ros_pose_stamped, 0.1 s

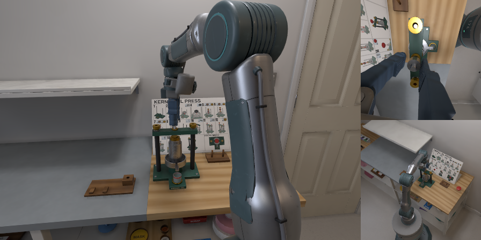R 518 134 249, 1 1 -100, -97 24 0, 35. Base. Camera -180 167 515, 93 -8 -35, -9 -100 -1
pose: {position: {x: 0.5181, y: 0.1340, z: 0.2486}, orientation: {x: -0.617, y: 0.787, z: 0.000, w: 0.004}}
gripper: {position: 0.0354}
base: {forward: 0.0000, left: 0.0000, turn_left: 0.000}

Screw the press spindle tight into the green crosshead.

pose: {position: {x: 0.5184, y: 0.1258, z: 0.2489}, orientation: {x: -0.804, y: 0.595, z: -0.004, w: 0.001}}
base: {forward: 0.0000, left: 0.0001, turn_left: 0.000}
